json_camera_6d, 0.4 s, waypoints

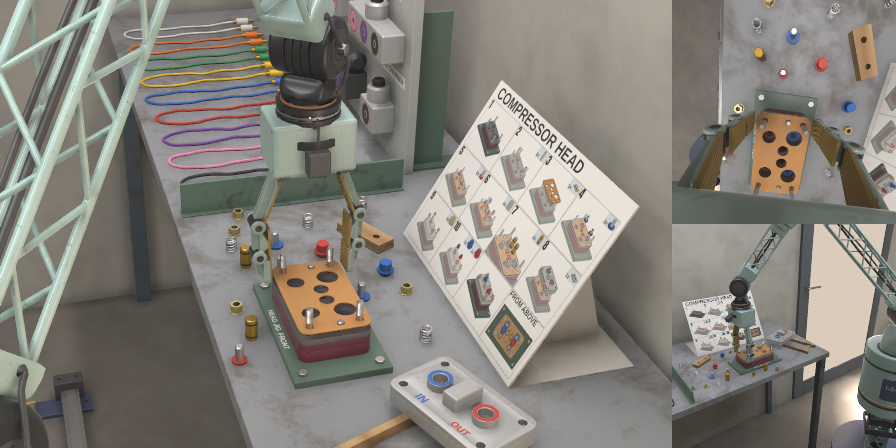R -43 55 1605, -2 87 50, 96 -13 26, 112. Base. Camera 930, 3 -86 -50
{"arm": {"position": [-0.043, 0.055, 1.605], "rotation": [-0.292, -0.483, 0.826, 0.956, -0.128, 0.264], "gripper": 0.112}, "base": [0.000, 0.000, 0.000]}

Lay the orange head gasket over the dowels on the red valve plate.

{"arm": {"position": [-0.041, 0.049, 1.597], "rotation": [-0.293, -0.483, 0.825, 0.956, -0.125, 0.266], "gripper": 0.112}, "base": [0.000, 0.000, 0.000]}
